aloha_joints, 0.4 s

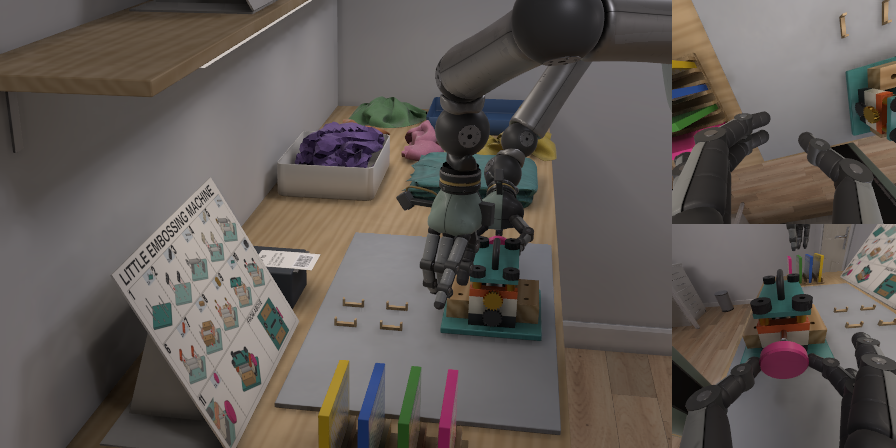R joints 56 61 -111 96 -4 42 125, 386 -140 81, -2 94 -34, 100 2 0, 49, tips 0 -34 144, 23 82 144, 0 32 146, -23 78 145. L joints 105 49 -123 121 -67 -2 -131, 434 249 178, 0 1 -100, -34 -94 -1, 33, tips 0 26 145, 23 -24 146, 0 -25 146, -23 -103 129. Torso joints 878. Base. Camera 337 1568 765, 19 -92 -35, -98 -21 -1
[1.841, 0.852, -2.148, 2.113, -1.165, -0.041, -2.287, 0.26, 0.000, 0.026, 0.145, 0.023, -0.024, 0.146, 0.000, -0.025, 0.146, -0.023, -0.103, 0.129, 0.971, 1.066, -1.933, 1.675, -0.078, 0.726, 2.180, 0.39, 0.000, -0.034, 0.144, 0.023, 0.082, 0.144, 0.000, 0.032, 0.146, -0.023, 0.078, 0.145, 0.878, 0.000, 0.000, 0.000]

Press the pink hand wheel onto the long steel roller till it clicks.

[1.841, 0.852, -2.148, 2.113, -1.164, -0.041, -2.287, 0.26, 0.000, 0.026, 0.145, 0.023, -0.025, 0.146, 0.000, -0.025, 0.146, -0.023, -0.102, 0.129, 0.962, 1.050, -1.926, 1.674, -0.074, 0.710, 2.183, 0.27, 0.000, -0.004, 0.135, 0.023, 0.081, 0.144, 0.000, -0.012, 0.127, -0.023, 0.078, 0.145, 0.878, 0.000, 0.000, 0.000]
